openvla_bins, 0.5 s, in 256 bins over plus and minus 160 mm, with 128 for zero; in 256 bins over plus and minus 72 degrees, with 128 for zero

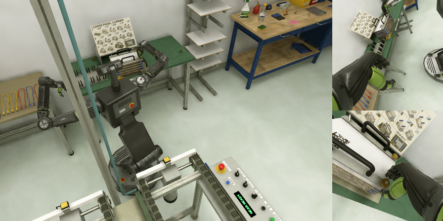R -260 -539 2458, 2 67 74, -42 -66 62, 44, tips 15 17 125, 21 76 125, 4 77 125, -13 77 122, -27 78 109. L -776 -135 1895, 1 68 73, -39 67 -62, 50, tips 15 -15 124, 21 -79 125, 4 -79 125, -13 -80 121, -28 -81 110. Base. Camera 2442, -1 -68 -73

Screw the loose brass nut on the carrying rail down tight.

126 128 129 128 128 128 71 128 134 128 128 122 128 128 123 128 128 120 128 128 121 128 128 128 128 128 128 128 132 128 128 128 128 128 128 128 128 128 128 128 128 128 128 128 128 128 128
